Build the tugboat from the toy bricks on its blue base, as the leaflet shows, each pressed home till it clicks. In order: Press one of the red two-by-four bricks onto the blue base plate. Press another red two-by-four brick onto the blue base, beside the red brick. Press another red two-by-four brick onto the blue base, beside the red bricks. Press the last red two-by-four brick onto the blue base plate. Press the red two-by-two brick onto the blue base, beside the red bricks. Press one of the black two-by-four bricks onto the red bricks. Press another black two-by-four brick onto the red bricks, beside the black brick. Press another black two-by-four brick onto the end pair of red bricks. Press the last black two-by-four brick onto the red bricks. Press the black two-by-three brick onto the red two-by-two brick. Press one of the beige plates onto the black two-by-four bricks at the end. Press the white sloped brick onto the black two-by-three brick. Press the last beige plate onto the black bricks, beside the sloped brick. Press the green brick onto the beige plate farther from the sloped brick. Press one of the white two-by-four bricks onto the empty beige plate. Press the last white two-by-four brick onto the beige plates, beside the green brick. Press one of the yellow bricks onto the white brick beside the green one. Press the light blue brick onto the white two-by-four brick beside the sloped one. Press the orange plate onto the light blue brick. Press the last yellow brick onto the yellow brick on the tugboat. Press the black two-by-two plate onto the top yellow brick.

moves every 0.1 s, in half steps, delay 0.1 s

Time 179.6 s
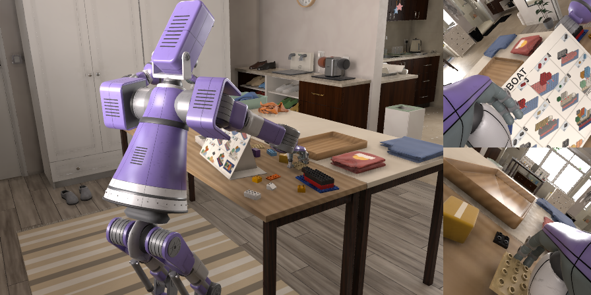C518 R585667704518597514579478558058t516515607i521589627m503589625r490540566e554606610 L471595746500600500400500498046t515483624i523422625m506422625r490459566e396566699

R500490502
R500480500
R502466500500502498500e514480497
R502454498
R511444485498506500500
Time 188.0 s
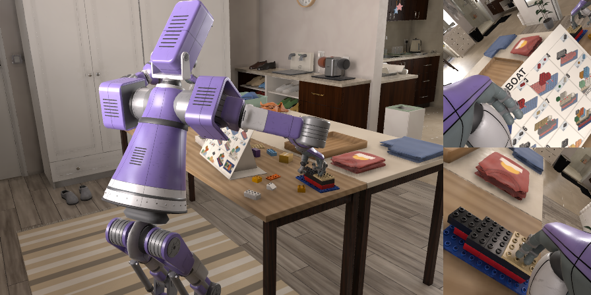C518 R587655645494600497593507536064t516516607i521597625m504593623r490540566e569588563 L471595746500600500400500498046t515483624i523422625m506422625r490459566e396566699

R491506496498500513500i499501500m501499503
R489500496m501499503
R491496498i499499500m499500503
R494492499i500499500m498501502
R498492500i501499500m497504501
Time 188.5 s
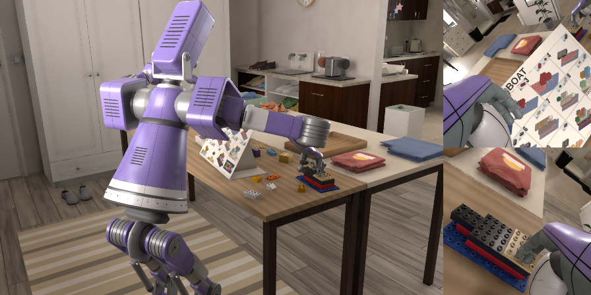C518 R585654644490599496593511536066t516516607i520597625m505595627r490540566e569587563 L471595746500600500400500498046t515483624i523422625m506422625r490459566e396566699

R500496500i501500500m498503499
Rm500501498
Rm501499498
R502500502
R513498505
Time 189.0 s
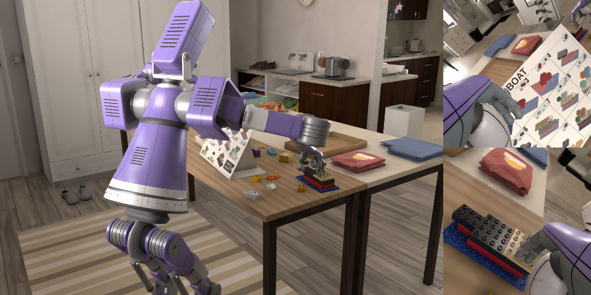C518 R585653644489599495592512536066t516516607i521597625m503597625r490540566e569586563 L471595746500600500400500498046t515483624i523422625m506422625r490459566e396566699

R524498509m501500500
R535498513
R540500516
R533504514
R522508508502500500500
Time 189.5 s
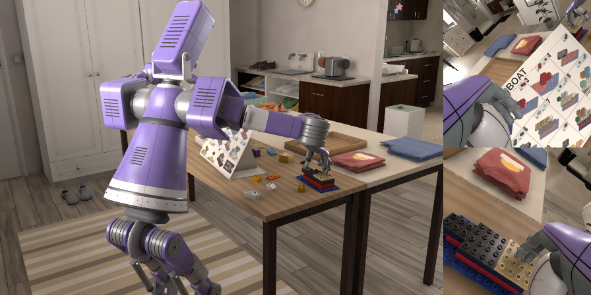C518 R594653647488599495592512536066t516516607i521597625m504597625r490540566e570588566 L471595746500600500400500498046t515483624i523422625m506422625r490459566e396566699

R513516503506500501500
R504524499511500504500
R501532496511502506500
R499542496507502507500i501503500
R498538498490500502500i502504500m499502501
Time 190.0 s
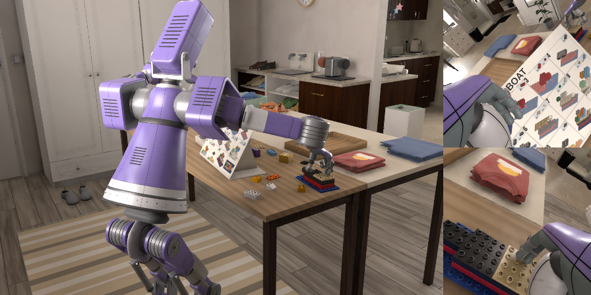C518 R596655648489599505593509537064t516516607i520595626m504595625r490540566e569588564 L471595746500600500400500498046t515483624i523422625m506422625r490459566e396566699

R496536499475496499500i503507499m499505501
R496526499i504509498m499507501
R497516496489500508500i505510498m499508500
R499508494496500511500i505510498m499508499e502492502
R497498495i502502499m500508499
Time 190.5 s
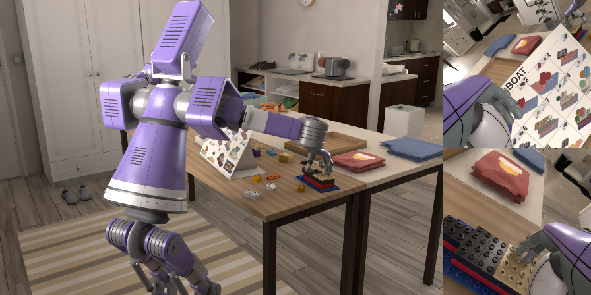C518 R595655648492600497593509537071t516516607i525605624m504598625r490540566e569589566 L471595746500600500400500498046t515483624i523422625m506422625r490459566e396566699

R497490495i498495501
R498482498i496492502m501500500
R500468500m501494500
R500462500
R500472500m500496500
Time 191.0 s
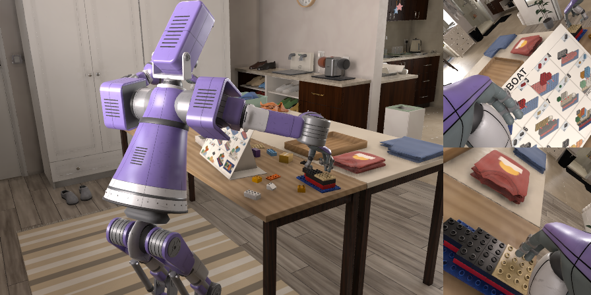C518 R595649648489599496592512537068t516516607i521598626m504599625r490540566e570586565 L471595746500600500400500498046t515483624i523422625m506422625r490459566e396566699

R500490500
hold
hold
R486512493
R472524485500498500500
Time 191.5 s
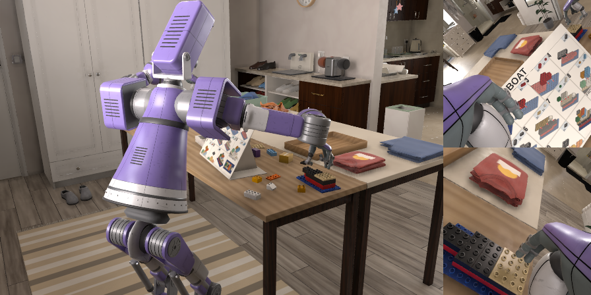C518 R594648647489599496592512537067t516516607i521598626m504598625r490540566e570586565 L471595746500600500400500498046t515483624i523422625m506422625r490459566e396566699

R470530484
R479528488500498500500
R488528492505498503500
R497528496509500506500
R501528496511502506500
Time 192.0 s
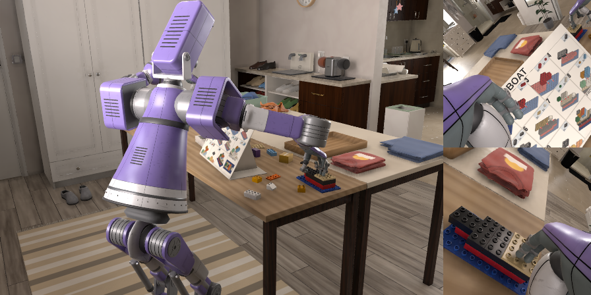C518 R589654645488599500592511539066t516516607i521597626m504597625r490540566e569586561 L471595746500600500400500498046t515483624i523422625m506422625r490459566e396566699

R499538494507502507500i501500499m500500501
R498538498490500502500i501501499
R498534500473498497500i502501499m499502502
R498524500478498502500i502502500m499504502
R499514496489498508500i503501501m498507501
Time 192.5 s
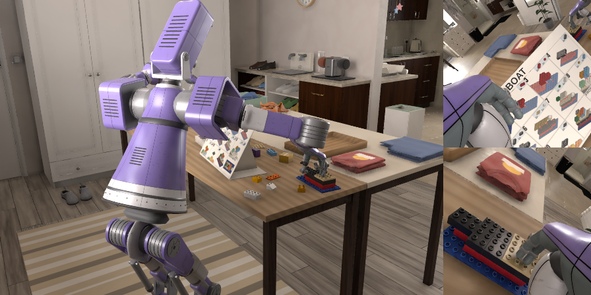C518 R589655645494600497592507538065t516516607i520597624m504595626r490540566e569588563 L471595746500600500400500498046t515483624i523422625m506422625r490459566e396566699

R497506495496500511500i503497502m499510499
R497498495i503495502m498511497
R497490496
R500482498i500496501m499506496
R500468500i498501500m501498498
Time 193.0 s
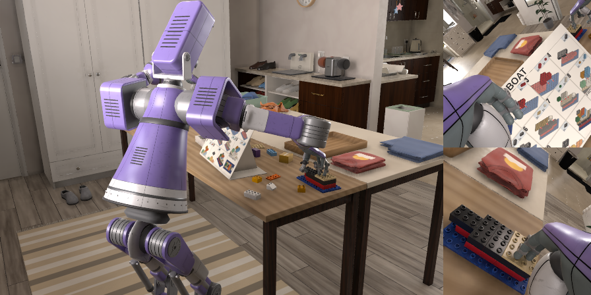C518 R588653644490599496592511538068t516516607i523593627m502605623r490540566e569587562 L471595746500600500400500498046t515483624i523422625m506422625r490459566e396566699

R500460500i498504499m502493501
R500472500m501493503
hold
Rm500498501
hold
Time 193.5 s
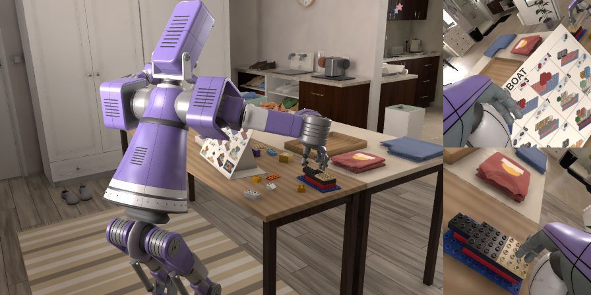C518 R588648644489599495592512538066t516516607i521597626m504598625r490540566e570585562 L471595746500600500400500498046t515483624i523422625m506422625r490459566e396566699

Ri500501500
Rt501498504i500502500
Rt503491512i501505500m501502500
Rt500482516i502506499m502506500
Rt499476511i502506499m502508500
Rt497482504
hold
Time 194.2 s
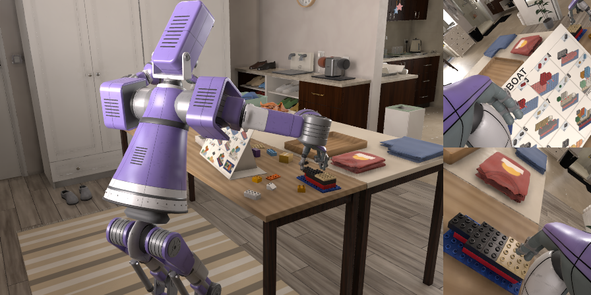C518 R588648644489599495592512538096t517493624i523604625m506604625r490540566e570585562 L471595746500600500400500498046t515483624i523422625m506422625r490459566e396566699

Rt499497499
hold
hold
R478502504502496500500t500508501i500493501m500496500
R455506507502490500500t500514501i500487501m500490500e500496500
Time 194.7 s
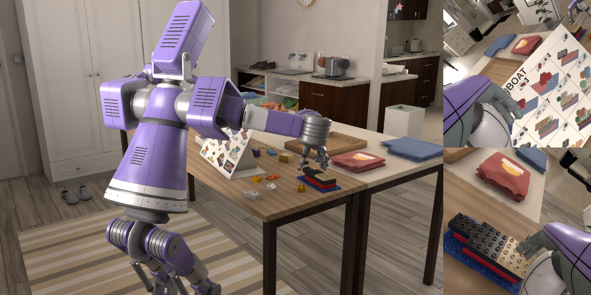C518 R588648644489599495592512538096t515488623i524605624m506606625r490540566e569585562 L471595746500600500400500498046t515483624i523422625m506422625r490459566e396566699

R427508511504480497500t500516501i500486501m500488500
R407510515505470495500t500513500i500488500m500488500
R385516517507464493500t500514500i500489500m500488500
R376518521506460491500t500507500i500489500m500488500
R382528520505462493500t500506500i500496500m500488500
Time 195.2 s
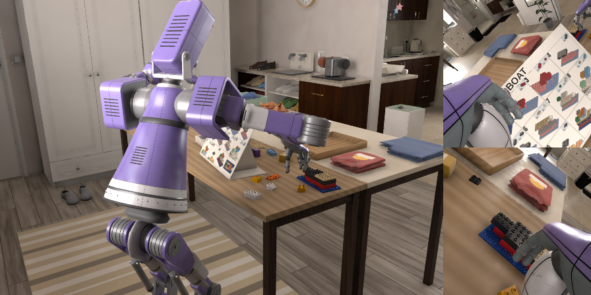C518 R565650648495600498580505560060t515511624i523584626m506587625r490540566e569588563 L471595746500600500400500498046t515483624i523422625m506422625r490459566e396566699

R399538517505466493500t500504500i500495500m500495500
R437546509503478495500t500499500i500499500m501500500e494530520
R472546504502488498500t500507499i500494499m500497499r500500499
R492530502t500501500i500499500m500498500r500499500
Rt500506500i500497500m500496500r500500499
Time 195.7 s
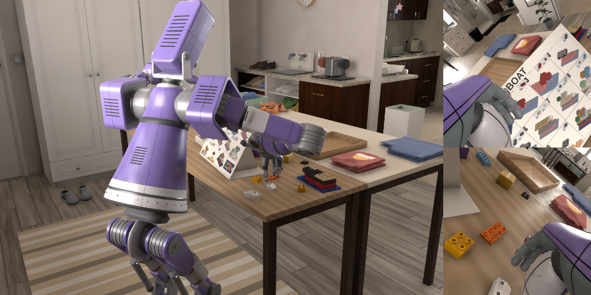C518 R547661651500600500565500576046t515517624i523577625m506579625r490540566e567596568 L471595746500600500400500498046t515483624i523422625m506422625r490459566e396566699

Rt500499500i500501500m500500501r500500501
Rt500499500
Rm500501500
hold
R502508500
R500524500r500500499
R500534500
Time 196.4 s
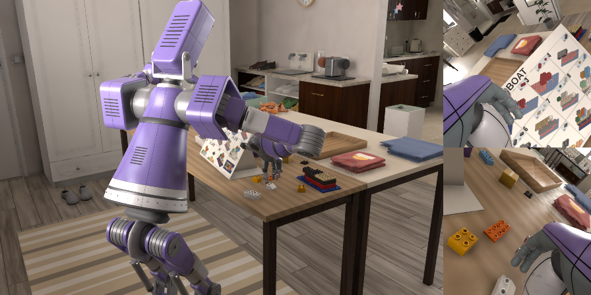C518 R547662651500600500565500576046t515517624i524577625m506578625r490540567e567597568 L471595746500600500400500498046t515483624i523422625m506422625r490459566e396566699

R500534500
R500526500
hold
hold
R500500500
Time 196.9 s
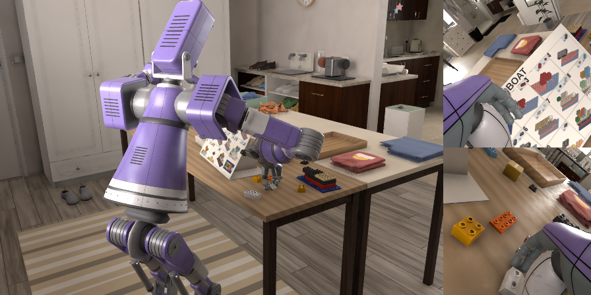C518 R547669651500600500565500576046t515517624i524577625m506578625r490540566e566599568 L471595746500600500400500498046t515483624i523422625m506422625r490459566e396566699

hold
Rt500505500i500495500m500494500
Rt500511500i500489500m500489500
Rt500511500i500489500m500488500
Rt500509500m500495500
Rt500499500i500501500m500499500
Rt501513496i499494498m500494497r500500499
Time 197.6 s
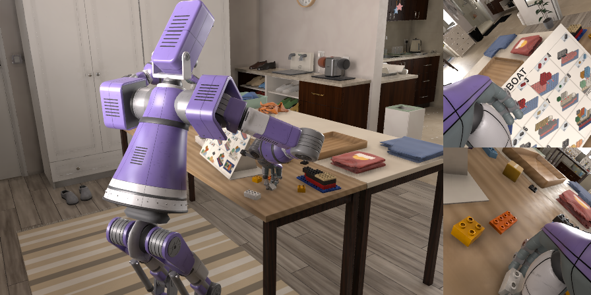C518 R547669651500600500565500576029t515524625i524568626m506568626r490540566e566599568 L471595746500600500400500498046t515483624i523422625m506422625r490459566e396566699

Rt502527491i498487496m499487494r500500497
Rt504536485i498482494m499482492
R500488500t503534486r500500497
R500470500t503535486i498481494m500482493r500500497
R503450495500492500500
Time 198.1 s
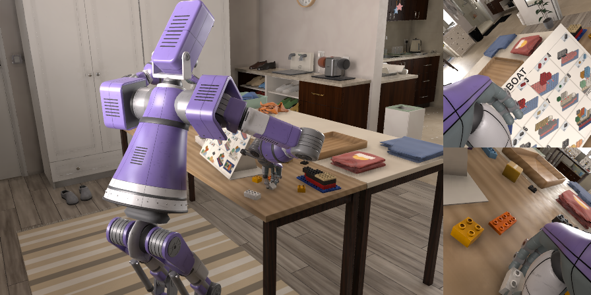C518 R547666651500600500565500576025t515527624i524567625m506567625r490540562e566598568 L471595746500600500400500498046t515483624i523422625m506422625r490459566e396566699

R505438485500476500500r500500497
R511436473500460500500t504533487i498483495
R514448460500448500500t504532488i498484495m498483493r500501497
R516464450500442502500t503530489m498484494
R519474443498440502500t503529489i498485495m499485494r500501498
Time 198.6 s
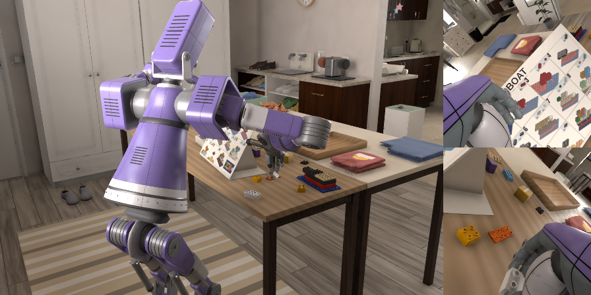C518 R549652643500600500534500594026t515526624i524567625m506567625r490541557e568582553 L471595746500600500400500498046t515483624i523422625m506422625r490459566e396566699

R520480441498442502500t503528490i498486496r500501499
R521486443500444502500m500486495r500501499
R521492445500448502500t503527491r500502499
R522494447500450500500
R520494449500450500500
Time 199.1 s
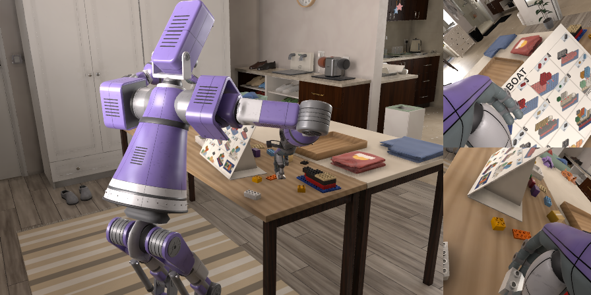C518 R554648628500600500485501599026t516526624i523567625m507567625r490543556e563568538 L471595746500600500400500498046t515483624i523422625m506422625r490459566e396566699

R522494447500448500500t502526491i499487496m499487495
R521492443500444502500
R520492441500444502500e491496486
R520492439500440502500i498486496e494504489
R520492439500440500500t502527491
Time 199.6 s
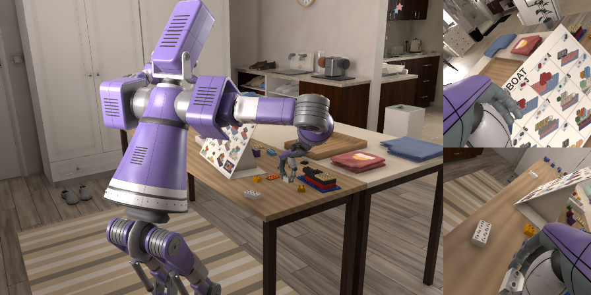C518 R560646613500600501439500579026t515526624i524567625m507567625r490544556e560565533 L471595746500600500400500498046t515483624i523422625m506422625r490459566e396566699

R520494439498442500500
R522492438498440500500
R524492438498440500500
R522494438498442500500
R522494438498440500500
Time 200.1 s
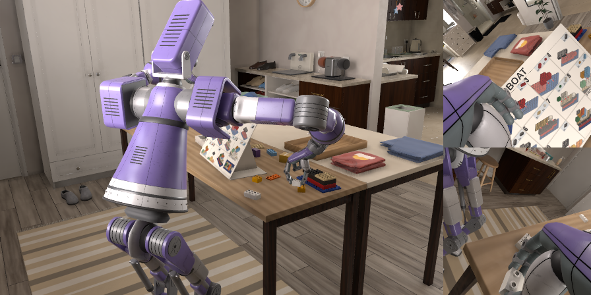C518 R566644597500600501407499537026t515526624i524567625m506567625r490544556e560565533 L471595746500600500400500498046t515483624i523422625m506422625r490459566e396566699

R522492438496440499500
R522492438496442499500
R520494441498454498500
R519496445498470500500
R513496463498484500500
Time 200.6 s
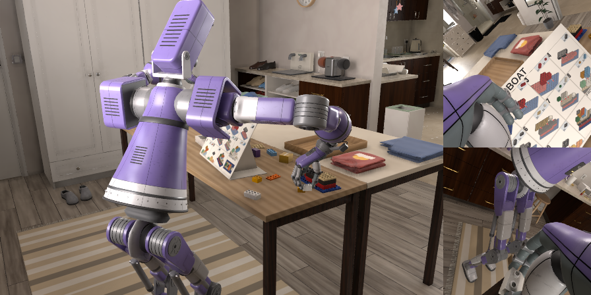C518 R571642582500600501400500494026t515526624i524567625m506567625r490544556e559564532 L471595746500600500400500498046t515483624i523422625m506422625r490459566e396566699

hold
R502500498498498498500
R500502500
hold
hold
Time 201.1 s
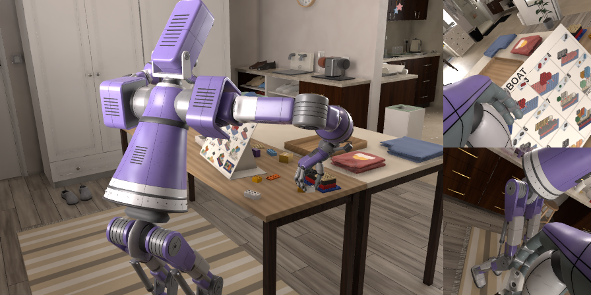C518 R572642580500600500400500491026t515526624i524567625m506567625r490544556e559563532 L471595746500600500400500498046t515483624i523422625m506422625r490459566e396566699

B505500502
B515501508
B528502515
B540503522
B550504527
R501500504 B558505531
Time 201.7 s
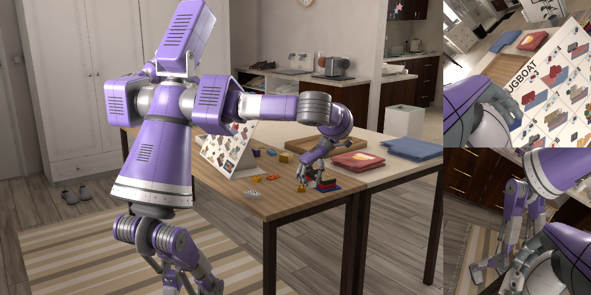C518 R577642598500600500401500486026t515526624i524567625m506567625r490544556e569563553 L469595759500600500400500493046t515483624i523422625m506422625r490459566e396566711

B563505534
B566505536
B566505536
B562505534
B555505530
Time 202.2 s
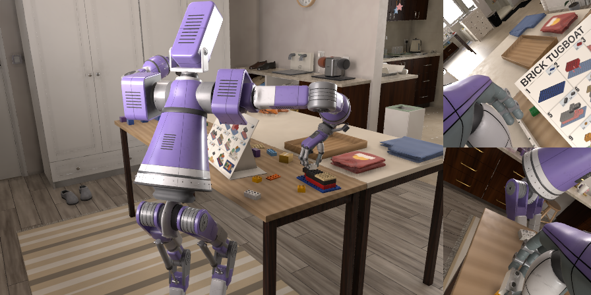C518 R588642646500600500404500474026t515526624i524567625m506567625r490544556e585564601 L460595793500600500402500480046t515483624i523422625m506422625r490459566e394566735

B547504526
B538503521
B527502515
B513501507
hold
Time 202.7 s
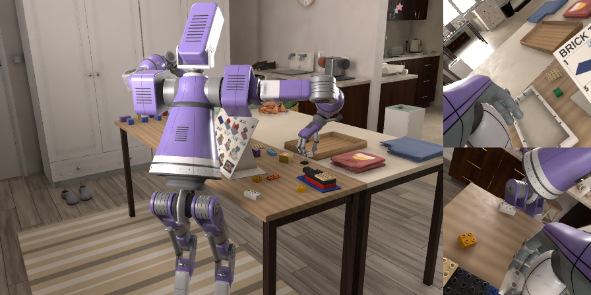C518 R591642677500600499406500466026t515526624i524567625m506567625r490544556e591564627 L452596813500600500404500473046t515483624i523422625m506422625r490459566e391566748

hold
hold
hold
hold
hold
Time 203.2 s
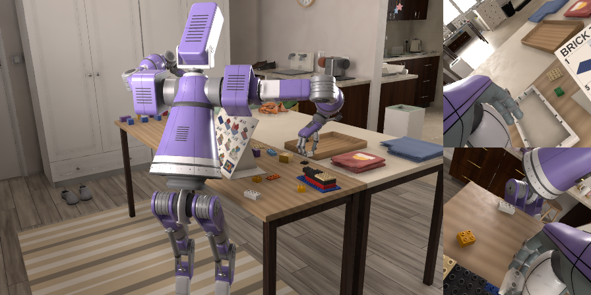C518 R591642676500600500406500466026t515526624i524567625m506567625r490544556e591564627 L452595812500600500404500473046t515483624i523422625m506422625r490459566e391566747

hold
Rt503526491
hold
hold
R502510508500498500500
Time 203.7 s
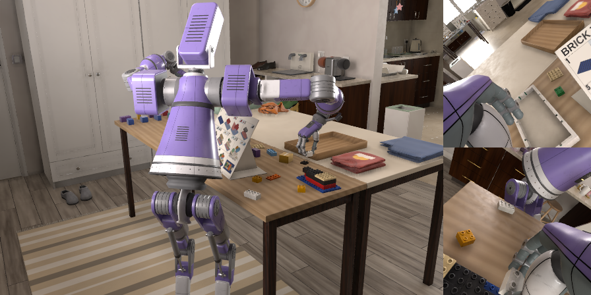C518 R591642676500600500406500466026t516526624i524567625m506567625r490544556e591564627 L452595812500600500404500473046t515483624i523422625m506422625r490459566e391566747

R505522513500496500500
R505538513500494500500t503527491m499486495
R502548508500492500500
R500548502500494500500
R500540500500496500500
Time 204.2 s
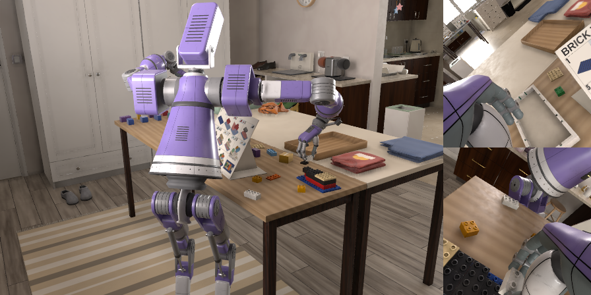C518 R592650679500600500408500461026t516526624i524567625m506567626r490544556e593568633 L452595812500600500404500473046t515483624i523422625m506422625r490459566e391566747

R500522500
R500508500
hold
hold
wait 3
R500504500500498500500
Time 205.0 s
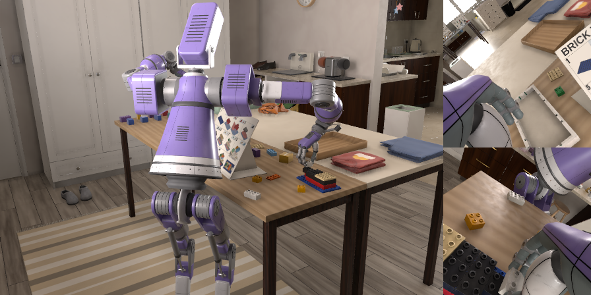C518 R592654679500600500408500460026t516526624i524567625m506567626r490544556e593569634 L452595812500600500404500473046t515483624i523422625m506422625r490459566e391566747

R500508500500496500500
R500510500
R502508500
R502508500
R500508500
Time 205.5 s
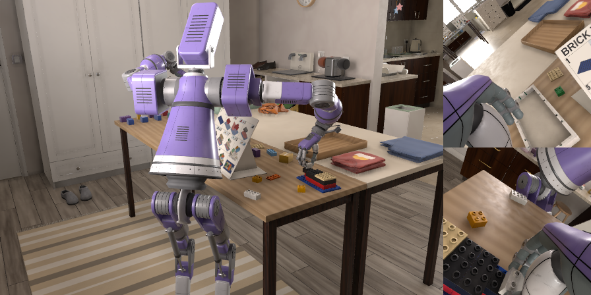C518 R592657679500600500409500459026t516526624i524567625m506567626r490544556e594570635 L452595812500600500404500473046t515483624i523422625m506422625r490459566e391566747

R498512500500500498500
R498516500497500496500
R498518502493500495500
R498518502489500494500
R498516502491500496500t502528490m500487495
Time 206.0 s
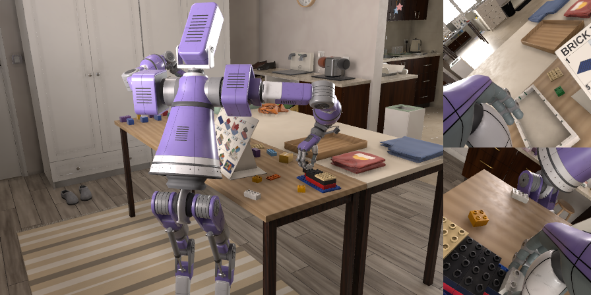C518 R592658679503600495409501459026t516526624i524567625m506566625r490544556e594571637 L452595812500600500404500473046t515483624i523422625m506422625r490459566e391566747

Rt502529489i498485495m500486494
R502510500502500502500t502531488
R502506498507500507500t503533487i498484495m499485494
R502504498509500506500t503535486i498483494m499483493
R502504498509500504500i498482494
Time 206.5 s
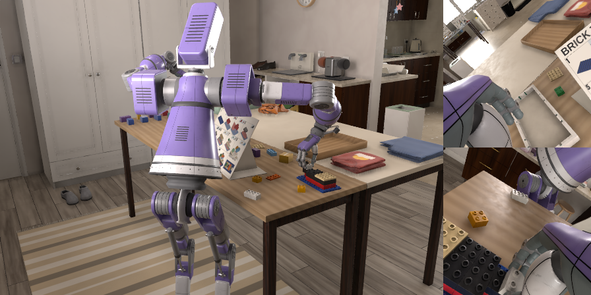C518 R592658679501600498409500459025t516526624i524566625m507566625r490544556e594571636 L452595812500600500404500473046t515483624i523422625m506422625r490459566e391566747

hold
Rt503534486i497483494
Rt502532488i497484495m498484494
Rt502531488i498485495m498485494
R500504500t502524493i499488497m499488496
R500502500t501508498i500496499m500496498
Rt500499500i500501500m501500500
R500500500t500499500m501501500
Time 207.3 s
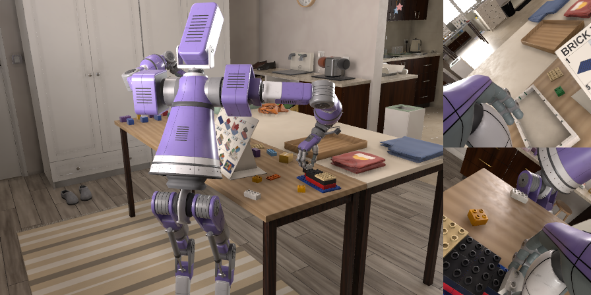C518 R592658679500600500409500459028t516525624i524568625m507567625r490544556e594570635 L452595812500600500404500473046t515483624i523422625m506422625r490459566e391566747

R500496500t500499500i500502500m501502500
R500482500t500499500i500502500m500502500
R495466507t500495500i500506500m500505500r500499502
R482456532500504500500t499493500i500507500m499507500r500499505
R465456560500510500500t499495500i500505500r500499505
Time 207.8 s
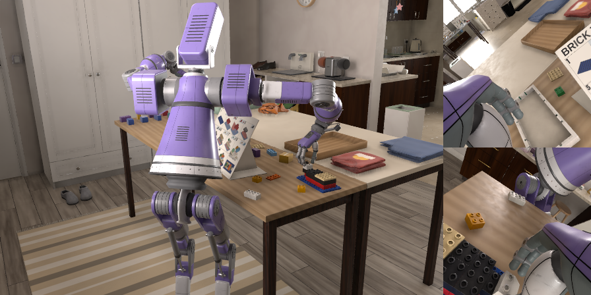C518 R591652681500600500408500460039t516519624i524574625m507573625r490543558e593569634 L452595812500600500404500473046t515483624i523422625m506422625r490459566e391566747

R448466586500516500500r500499505
R439480600500522500500r500499505
R435490609500524502500r500499504
R435494611500526502500r500499503
R437494611500526500500
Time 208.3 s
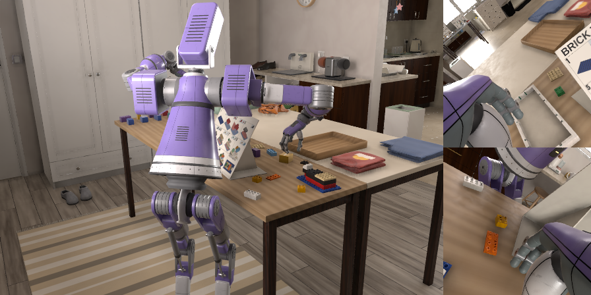C518 R575646707500600500402500478044t515517624i524576625m507576625r490541565e595577648 L452595812500600500404500473046t515483624i523422625m506422625r490459566e391566747

R433494612500526500500t500501500e496528578
R435494609502526500500
R433492612502526500500
R435494609502526500500
R437494609502524500500
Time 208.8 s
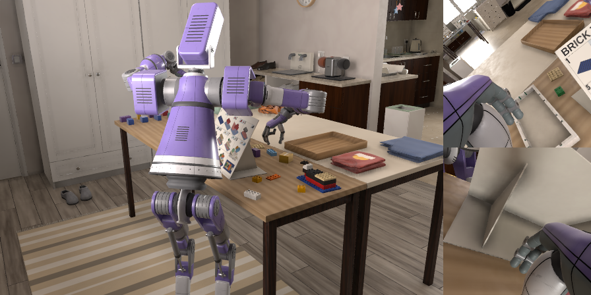C518 R557644737500600499400500502043t515518624i524576625m507576625r490541566e592584669 L452595812500600500404500473046t515483624i523422625m506422625r490459566e391566747

R437494609502524500500e469514586
R437494609502524500500e464508585
R441496600502524500500
R447498589502520500500
R460496572502514500500
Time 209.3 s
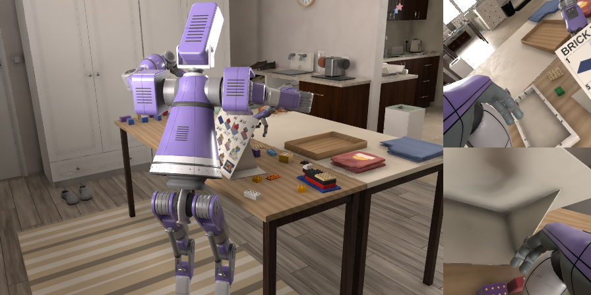C518 R541643764500600499403500522043t515518624i524576625m507576625r490541566e582587691 L452595812500600500404500473046t515483624i523422625m506422625r490459566e391566747

R470498553
R485500528
hold
hold
hold
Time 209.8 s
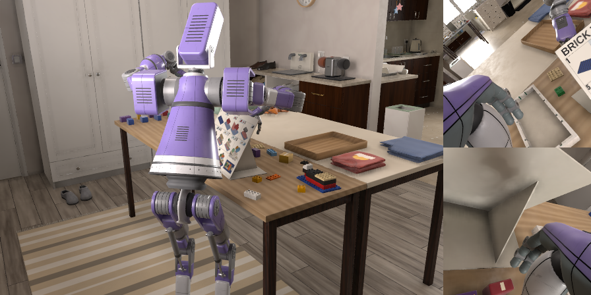C518 R537642771500600500403500525043t515518624i524576625m507576625r490541566e578588697 L452595812500600500404500473046t515483624i523422625m506422625r490459566e391566747

hold
B500500499
B502499492
B505498480
B508496465
B511494452
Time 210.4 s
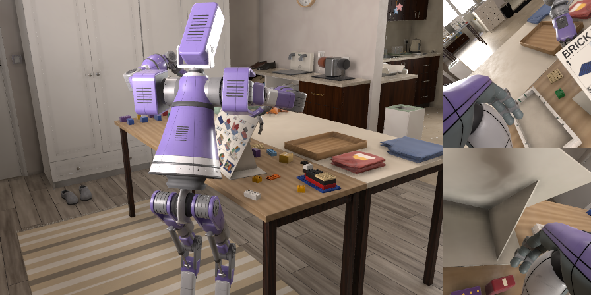C518 R542642769500600500404500529043t515518624i524576625m507576625r490541566e581588693 L459595813500600500403500476046t515483624i523422625m506422625r490459566e398566753

B514493440
B516492432
B517491426
B518491426
B517491427
